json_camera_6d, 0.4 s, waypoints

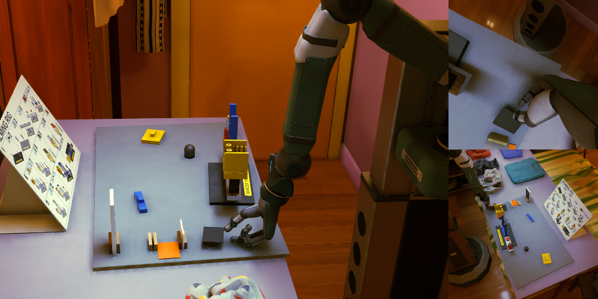R 20 191 1472, -87 37 33, 46 84 28, 5, tips 15 32 124, 16 61 126, 6 44 75. Base. Camera 885, 4 -89 -46
{"arm": {"position": [0.020, 0.191, 1.472], "rotation": [0.176, -0.390, 0.904, 0.459, 0.845, 0.275], "gripper": 0.005, "thumb": [0.015, 0.032, 0.124], "index": [0.016, 0.061, 0.126], "middle": [0.006, 0.044, 0.075]}, "base": [0.000, 0.000, 0.000]}

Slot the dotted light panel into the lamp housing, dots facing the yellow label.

{"arm": {"position": [-0.004, 0.193, 1.474], "rotation": [0.169, -0.390, 0.905, 0.459, 0.844, 0.278], "gripper": 0.005, "thumb": [0.015, 0.032, 0.124], "index": [0.015, 0.061, 0.125], "middle": [0.006, 0.044, 0.075]}, "base": [0.000, 0.000, 0.000]}
